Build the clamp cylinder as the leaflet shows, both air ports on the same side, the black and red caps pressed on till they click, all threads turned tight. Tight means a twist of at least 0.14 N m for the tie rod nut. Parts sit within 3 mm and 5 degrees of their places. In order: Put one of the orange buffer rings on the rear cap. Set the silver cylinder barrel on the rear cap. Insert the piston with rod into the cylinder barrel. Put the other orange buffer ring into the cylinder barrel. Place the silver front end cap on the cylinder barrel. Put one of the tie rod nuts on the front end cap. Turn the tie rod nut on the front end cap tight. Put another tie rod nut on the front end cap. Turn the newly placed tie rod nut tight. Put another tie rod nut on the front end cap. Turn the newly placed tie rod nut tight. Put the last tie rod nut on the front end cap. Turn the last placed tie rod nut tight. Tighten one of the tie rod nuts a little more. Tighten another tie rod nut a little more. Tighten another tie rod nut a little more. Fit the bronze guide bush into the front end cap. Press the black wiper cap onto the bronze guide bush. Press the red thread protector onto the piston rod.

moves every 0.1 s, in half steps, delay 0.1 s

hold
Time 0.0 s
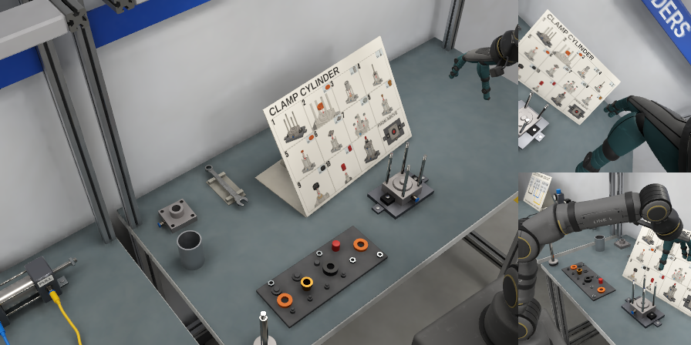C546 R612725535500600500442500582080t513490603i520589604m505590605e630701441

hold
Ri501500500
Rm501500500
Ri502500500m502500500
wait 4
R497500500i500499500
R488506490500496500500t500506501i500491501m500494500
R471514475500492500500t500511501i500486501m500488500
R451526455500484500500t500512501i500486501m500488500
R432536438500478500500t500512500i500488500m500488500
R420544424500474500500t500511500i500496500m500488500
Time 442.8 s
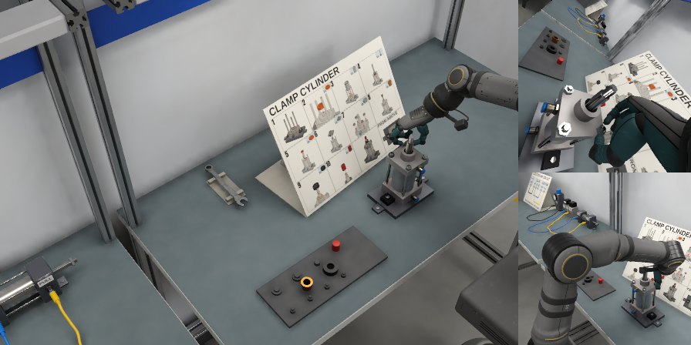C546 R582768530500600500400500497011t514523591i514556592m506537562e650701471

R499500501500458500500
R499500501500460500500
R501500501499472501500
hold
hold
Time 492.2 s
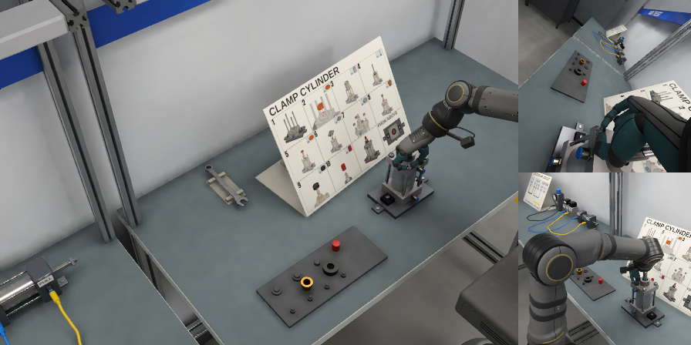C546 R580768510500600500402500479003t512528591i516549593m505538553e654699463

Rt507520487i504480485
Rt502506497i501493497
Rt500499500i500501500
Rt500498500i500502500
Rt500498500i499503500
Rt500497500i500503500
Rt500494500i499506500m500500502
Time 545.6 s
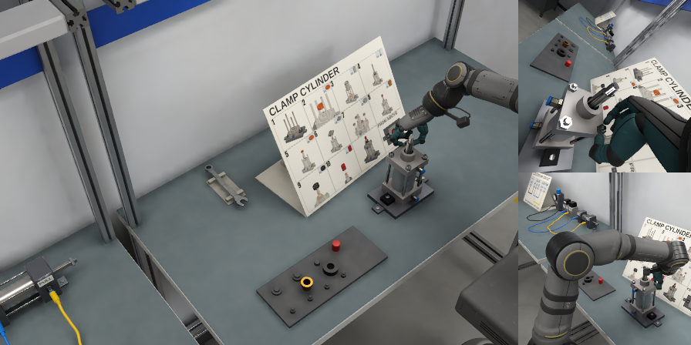C546 R582769530500600500401500490009t514524591i514555592m506536562e646702471

Rt500503500i501495500
Ri501495500
Rt500498500i500499500
Rt501508495i502491494m500500499
Rt503518488i504482487m500500497
Rt504524482i506477480
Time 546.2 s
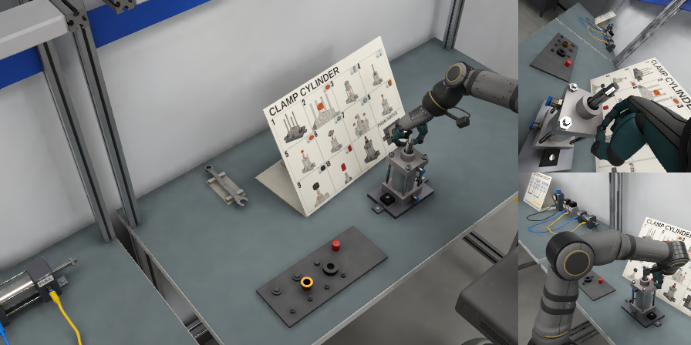C546 R582769530500600500401500490002t515528590i516549592m506536561e646702471

Rt504523484i505477481m500500497
Rt504525483i506475480m500500497
Rt504525482
Ri506475479m500500497
Ri506475478
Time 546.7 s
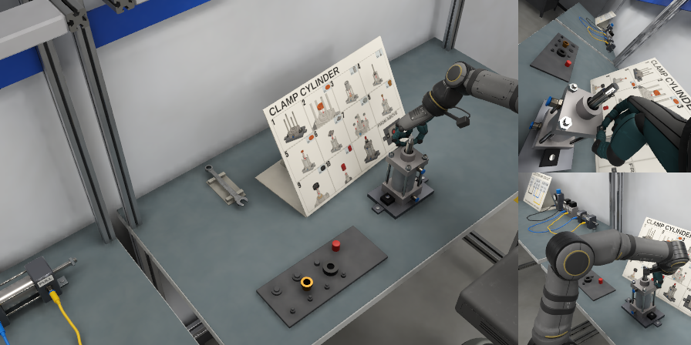C546 R582769530500600500401500490001t514529591i515549592m506536556e646702471

hold
Rm500500498
R501500501500506500500
R501500501500516500500
R503500503500524500500m500501499
R503500503500528500500
R503500503500530500500
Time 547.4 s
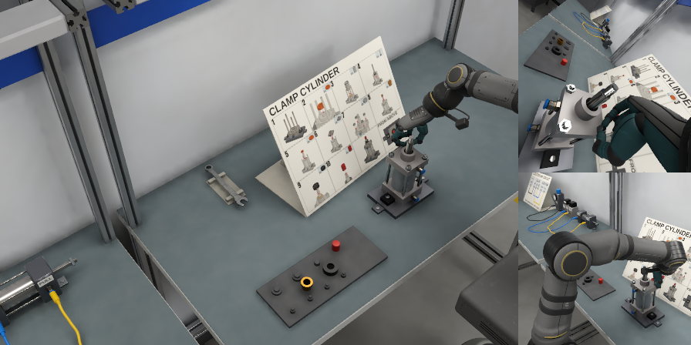C546 R582769530500600500400500497001t514529591i516549592m506537553e647701470

R503500503500532500500
R503500503500526500500
hold
hold
hold
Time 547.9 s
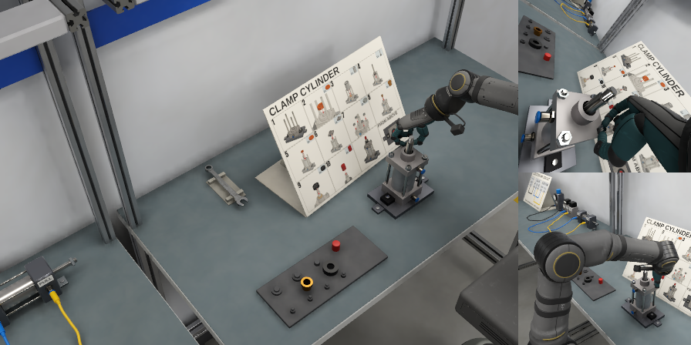C546 R582768530500600500401500516002t512529591i516550593m506537553e650700467

R501502504500512500500
R503502506500520500500
R501502504500520500500
hold
hold
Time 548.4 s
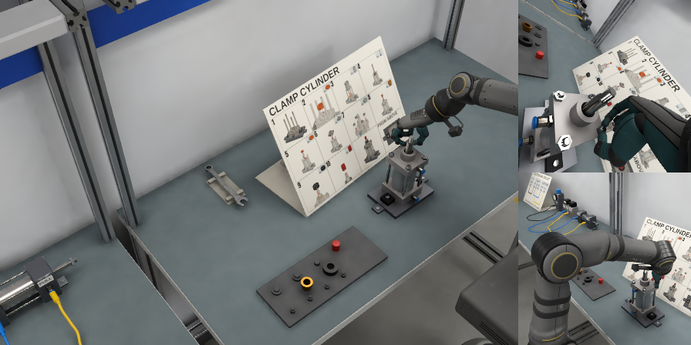C546 R582768530500600500403500525002t511529591i516550593m506537553e652700466

Rt508525480i506475477
hold
R500500503500500500500
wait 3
Rt508522484i505477481
Rt504510495i502489494
Rt500499500i500501500
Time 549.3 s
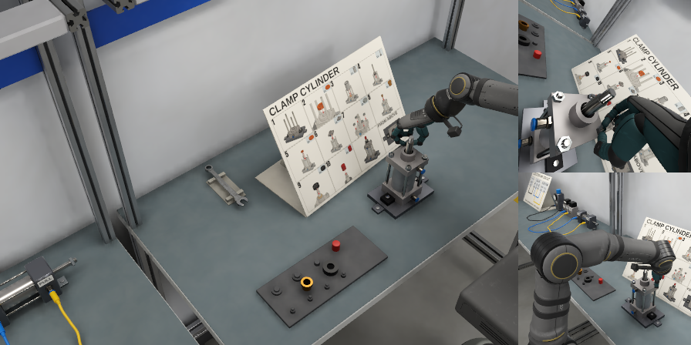C546 R582768530500600500403500526002t512528591i516549593m506537553e652700466

hold
Rt499498500i499502500
Rt500497500i499503500
Rt500495500i499505500
Rt502495499i499507499m500499504
Rt502497500i499506499m500499506
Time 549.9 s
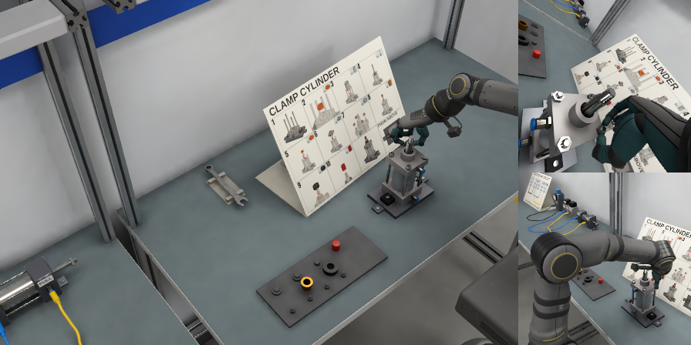C546 R582768530500600500403500526009t511524591i515554593m506537553e652700465

Rt502500500i499502499m500499507
Ri500499500m499500505
Rt501501500m499500504
hold
hold
R501500501499486501500
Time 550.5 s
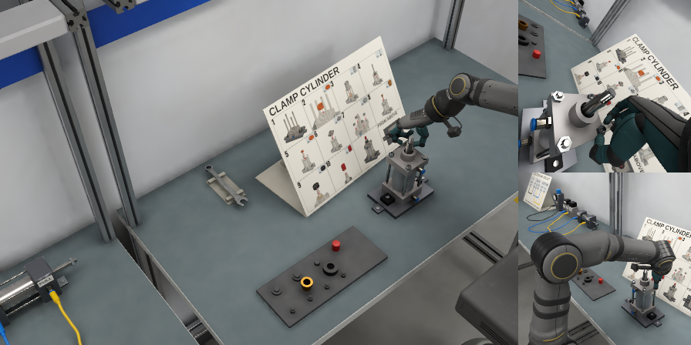C546 R582768530500600500403500526010t514523591i515556592m505536562e652700465

R503500503499472501500
R501500504499460501500
R500500503500458500500
R500500500500458500500
R500500500500460500500
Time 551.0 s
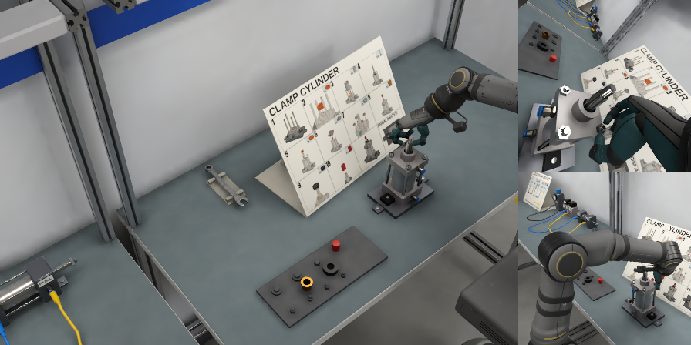C546 R582768531500600500400500506010t514523591i515556592m505536562e649701469

R501500501500472500500
hold
hold
hold
R497500500t500502500i500497500
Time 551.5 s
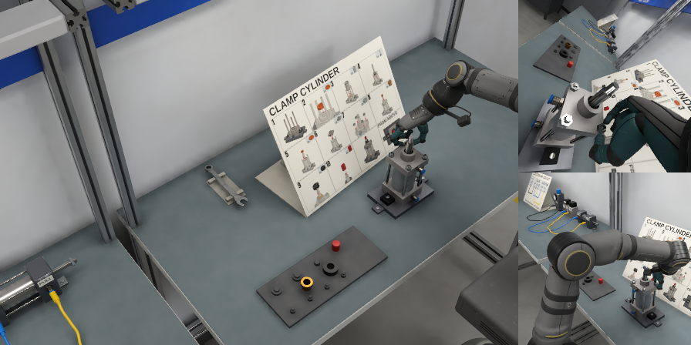C546 R582768531500600500401500487010t514523591i515556592m505536562e646702472

Rt500504500i500495500
R497498500i500495500
Ri501494500
Rt501502500i501494500
R500500500i501494500
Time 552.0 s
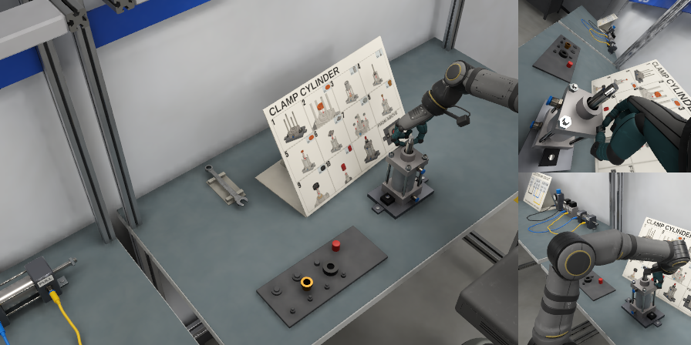C546 R582768530500600500401500487004t514527591i515550592m505536562e646702472

Rt501502498i501495497
Rt502513492i503486490m500500498
Rt503522485i505479482m501500497
R501500501t504525483i506477480
Rt504526482i506476479m500500497
Rm500500497
Rt504526481i506475478
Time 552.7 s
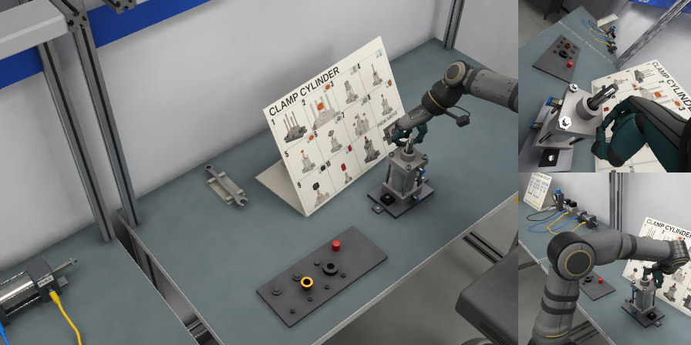C546 R582768530500600500401500487002t514527590i515548592m506536559e646702472

Rm500500497
hold
hold
R501502501500510500500m500500498
R501502501500520500500
R501502501500528500500
